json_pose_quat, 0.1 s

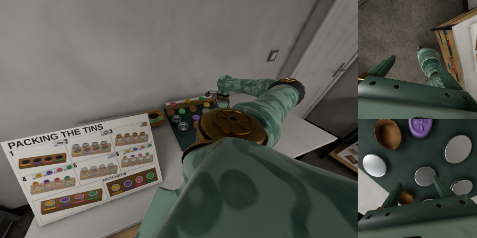R 63 -732 74, 1 0 -100, 25 -97 0, 79. L 360 310 330, 0 0 -100, 0 -100 0, 110. Base. Head -70 39. Camera 85 -80 534, 27 -73 -63, -94 -34 0
{"right": {"position": [0.063, -0.732, 0.074], "rotation": [0.002, -0.992, -0.128, -0.006], "gripper": 0.079}, "left": {"position": [0.360, 0.310, 0.330], "rotation": [0.001, 1.000, 0.001, 0.000], "gripper": 0.110}, "base": [0.000, 0.000, 0.000], "head": [-1.220, 0.681]}

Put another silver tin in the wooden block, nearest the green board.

{"right": {"position": [0.001, -0.755, 0.071], "rotation": [-0.001, -0.992, -0.127, -0.004]}, "left": {"position": [0.360, 0.309, 0.329]}, "head": [-1.218, 0.681]}
